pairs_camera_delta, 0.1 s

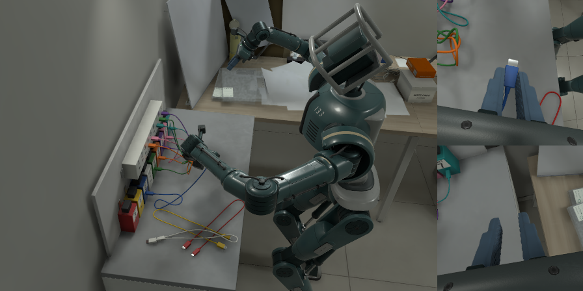R 52 -352 1812, -58 56 59, 13 -65 75, 22. L -36 61 1491, 22 28 93, 92 26 -29, 15. Base. Camera 1175, 2 -76 -65

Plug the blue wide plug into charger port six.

R: position x=+0 y=+0 z=+0 | L: position x=-10 y=-16 z=-3 rotation rx=+0.2 ry=-7.2 rz=-6.2 grip=-15 | base forward=+0 left=+0 turn_left=+0.0
